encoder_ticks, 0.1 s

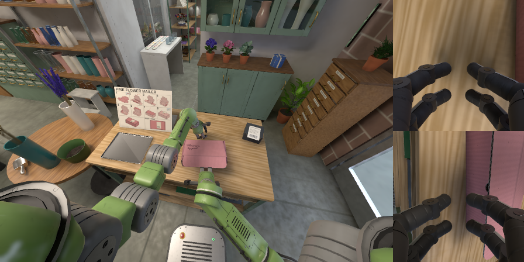R joints -51 -55 66 99 7 -104 78, 367 -13 120, 57 3 -82, 82 4 57, 17, tips 18 -16 146, 18 17 147, -18 17 147, -18 -17 147. L joints -10 33 33 21 43 -81 28, 699 12 51, 26 -36 -90, -97 -4 -26, 17, tips 19 17 147, 18 -16 146, -18 -17 146, -18 17 147. Torso joints 786. Base. Camera 111 7 769, 65 6 -76, 9 -100 0
1463,1420,2794,3180,2127,870,2930,17,18,-16,146,18,17,147,-18,17,147,-18,-17,147,1936,2420,2419,2290,2533,1128,2369,17,19,17,147,18,-16,146,-18,-17,146,-18,17,147,786,0,0,2048

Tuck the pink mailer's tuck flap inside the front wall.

1462,1423,2797,3178,2127,867,2931,17,18,-16,146,18,16,147,-18,17,147,-18,-17,147,1935,2399,2432,2299,2531,1129,2370,17,19,17,146,18,-16,146,-18,-17,146,-18,17,147,786,0,0,2048
